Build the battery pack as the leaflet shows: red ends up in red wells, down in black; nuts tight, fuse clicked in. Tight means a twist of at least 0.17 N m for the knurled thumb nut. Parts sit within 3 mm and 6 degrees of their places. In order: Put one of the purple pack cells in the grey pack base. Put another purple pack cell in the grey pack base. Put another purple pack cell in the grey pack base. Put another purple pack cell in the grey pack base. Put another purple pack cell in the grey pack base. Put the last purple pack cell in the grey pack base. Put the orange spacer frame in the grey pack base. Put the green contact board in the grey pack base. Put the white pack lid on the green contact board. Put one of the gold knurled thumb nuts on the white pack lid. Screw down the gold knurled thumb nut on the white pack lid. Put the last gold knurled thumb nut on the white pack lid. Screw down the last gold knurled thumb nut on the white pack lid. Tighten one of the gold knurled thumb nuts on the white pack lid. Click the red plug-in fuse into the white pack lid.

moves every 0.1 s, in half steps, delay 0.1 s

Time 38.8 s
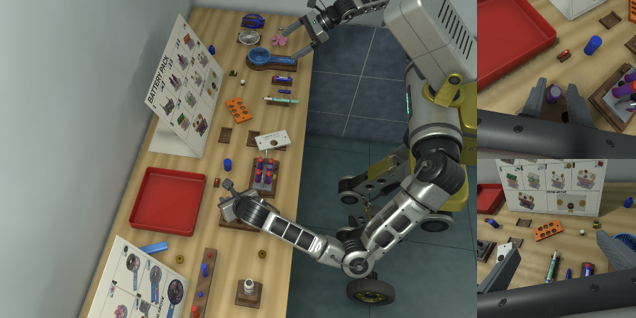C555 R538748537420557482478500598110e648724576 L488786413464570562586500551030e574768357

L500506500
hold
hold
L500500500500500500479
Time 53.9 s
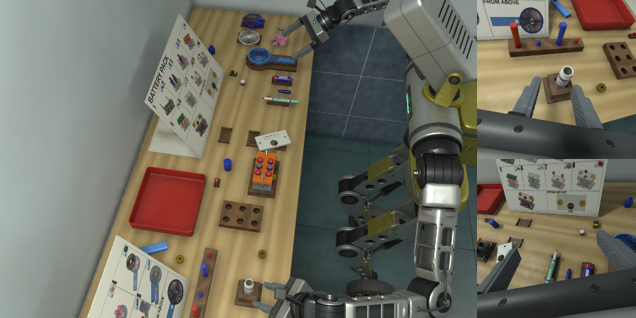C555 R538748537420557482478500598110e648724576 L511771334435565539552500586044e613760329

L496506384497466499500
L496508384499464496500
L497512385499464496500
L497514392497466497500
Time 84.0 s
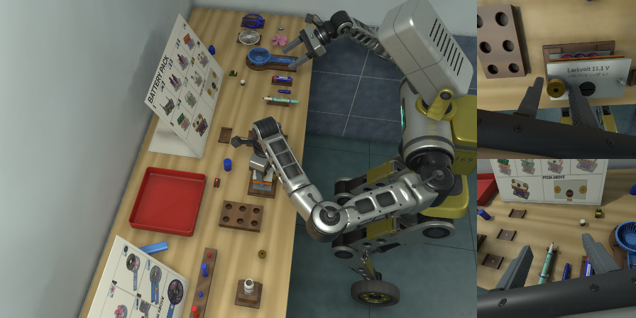C555 R539762538420557482478500598072e637775565 L516780429500600499536501593037e551735367

L500500500500390500500
L500500500500392500500
L500500500500392500500e501496497
L500500500500390500500
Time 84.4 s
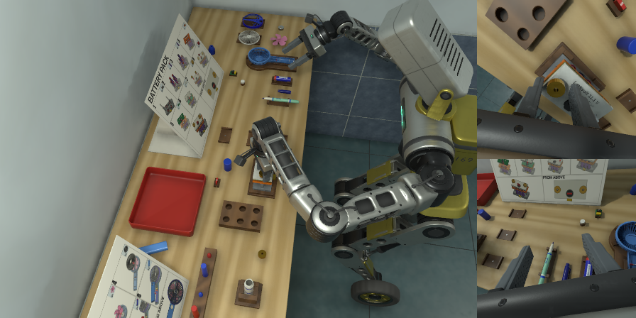C555 R539762538420557482478500598072e637775565 L516780429500600500456500590037e551735367

L500498500500390500500
L500500500500390500500
L500500500500390500500
L500500500500398500500
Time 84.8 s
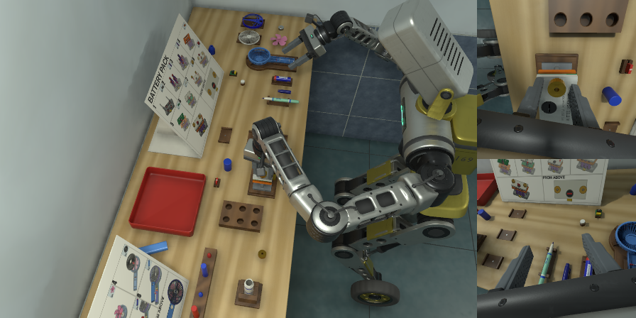C555 R539762538420557482478500598072e637775565 L516779429500600500404500528037e551735367

L500500500500438500500
L500500500499478498500
hold
hold
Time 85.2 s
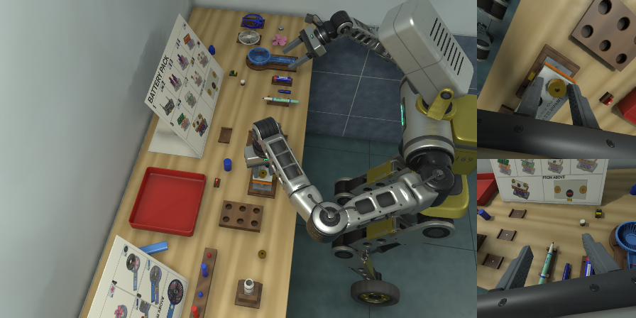C555 R539762537420557482478500598072e637775565 L516779429500600500402500480037e551735367

hold
hold
L499500498500500500477
L499500498500508500500
L499500498500546500500
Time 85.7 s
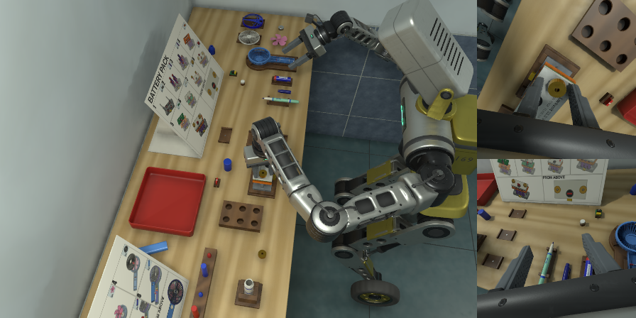C555 R539762538420557482478500598072e637775565 L516779429501600500402501480037e551735367

L499500498501588502500
L499500498501606502500
L499500498500610500500
L499500498500610500500
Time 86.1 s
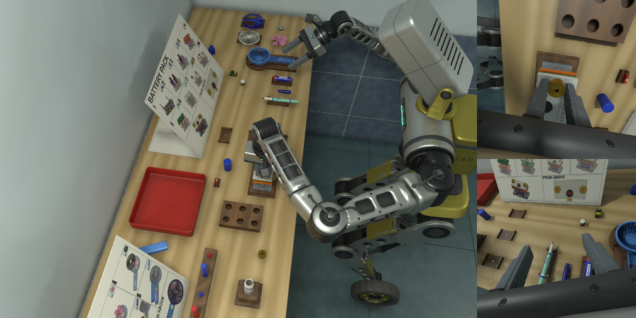C555 R539762538420557482478500598072e637775565 L516779429500600500406500534024e551735366

L499500498500610500500
L499500498500610500500
Re501500502 L500500500501612502500e501492497
L500500500501612502500
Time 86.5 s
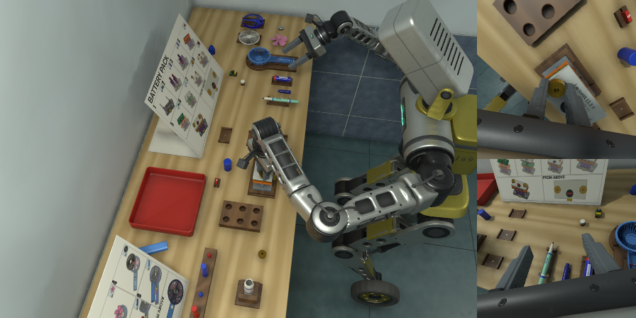C555 R539762538420557482478500598072e637775565 L516779429500600500461500592024e551735367

L499500498500610500500
L499500498500610500500
L500500500500610500500
L500500500500610500500
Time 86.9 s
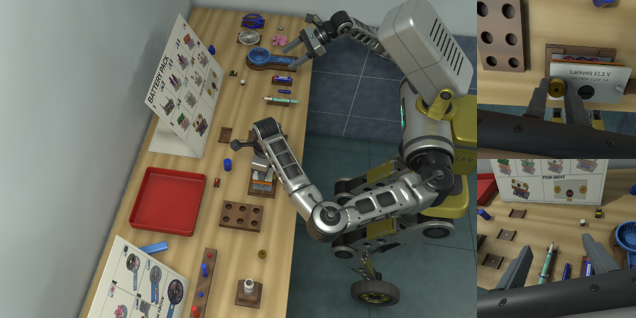C555 R539762538420557482478500598072e637774566 L516780429500600500542501591024e551734366

L500500500500612500500
L500500500502612499500
L500500500500610500500
L500500500500610500500
